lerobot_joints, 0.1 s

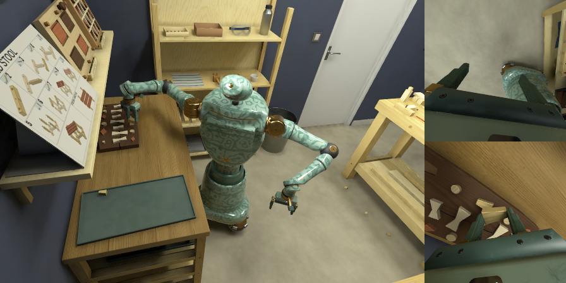R joints 108 133 -78 111 142 -133 37, 162 -618 954, 1 0 -100, 16 99 0, 49. L joints 26 81 -46 124 85 -81 67, 348 383 701, 0 0 -100, 0 -100 0, 110. Torso joints 214. Base. Camera 1269 128 1869, -75 -15 -64, -26 96 8
{"right_j1.pos": 108.4, "right_j2.pos": 133.1, "right_j3.pos": -77.7, "right_j4.pos": 111.4, "right_j5.pos": 142.2, "right_j6.pos": -133.1, "right_j7.pos": 36.7, "right_grip.pos": 44, "left_j1.pos": 26.3, "left_j2.pos": 81.0, "left_j3.pos": -46.1, "left_j4.pos": 124.0, "left_j5.pos": 85.4, "left_j6.pos": -81.0, "left_j7.pos": 67.1, "left_grip.pos": 100, "t1.pos": 214.5, "forward.pos": 0.0, "left.pos": 0.0, "turn_left.pos": 0.0}

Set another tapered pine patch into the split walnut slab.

{"right_j1.pos": 107.5, "right_j2.pos": 136.1, "right_j3.pos": -76.9, "right_j4.pos": 106.3, "right_j5.pos": 141.2, "right_j6.pos": -132.9, "right_j7.pos": 37.8, "right_grip.pos": 35, "left_j1.pos": 26.4, "left_j2.pos": 81.5, "left_j3.pos": -46.0, "left_j4.pos": 124.5, "left_j5.pos": 85.7, "left_j6.pos": -81.0, "left_j7.pos": 67.3, "left_grip.pos": 100, "t1.pos": 211.9, "forward.pos": -0.1, "left.pos": 0.0, "turn_left.pos": 0.0}
